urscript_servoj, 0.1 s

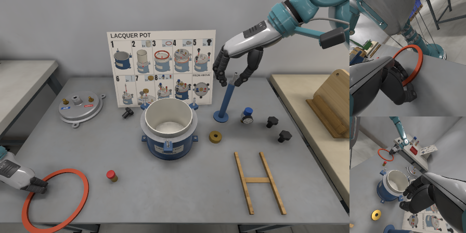R joints 86 40 -49 99 98 -88 -23, 502 -143 1033, 0 0 -100, 18 98 0, 18, tips 15 30 124, 21 63 125, 4 63 125. L joints 19 80 -33 93 115 -77 -112, 327 427 755, 0 0 -100, 34 94 0, 11, tips 17 -29 106, 18 -65 107, 6 -43 75. Torso joints 233. Base. Head 0 50. Camera 176 0 1283, 64 0 -77, 0 -100 0
servoj([1.4940, 0.7034, -0.8546, 1.7268, 1.7096, -1.5397, -0.4081]) # right
rq_move(208) # right
set_thumb([0.015, 0.030, 0.124]) # right
set_index([0.021, 0.063, 0.125]) # right
set_middle([0.004, 0.063, 0.125]) # right
servoj([0.3384, 1.3938, -0.5749, 1.6282, 2.0059, -1.3513, -1.9573]) # left
rq_move(226) # left
set_thumb([0.017, -0.029, 0.106]) # left
set_index([0.018, -0.065, 0.107]) # left
set_middle([0.006, -0.043, 0.075]) # left
set_torso([0.233])
set_base([0.000, 0.000, 0.0000])
set_head([-0.0017, 0.8725])

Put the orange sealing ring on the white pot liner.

servoj([0.3385, 1.3937, -0.5752, 1.6276, 2.0041, -1.3502, -1.9573]) # left
rq_move(229) # left
set_thumb([0.017, -0.031, 0.106]) # left
set_index([0.018, -0.063, 0.108]) # left
set_middle([0.006, -0.044, 0.075]) # left
